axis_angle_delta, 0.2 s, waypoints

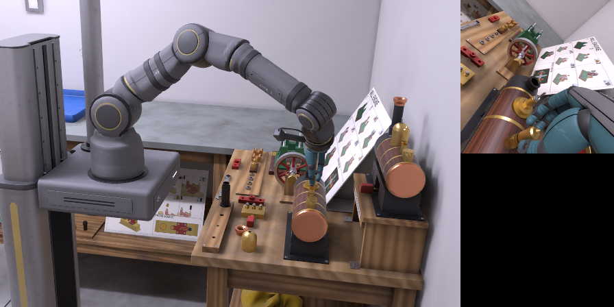R 544 -30 171, 1 0 -100, 22 98 0, 18, tips 13 24 105, 20 54 105, 5 55 105. Base. Camera 505 -1173 636, -13 93 -34, 99 15 4

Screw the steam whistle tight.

position: -0.1 -0.2 -0.3; rotation: 0.02 0.04 1.00 16.5; gripper: 1.7; thumb: 0.0 0.1 0.0; index: 0.0 0.0 0.0; middle: 0.0 0.0 0.0
base: 0.0 0.0 0.0
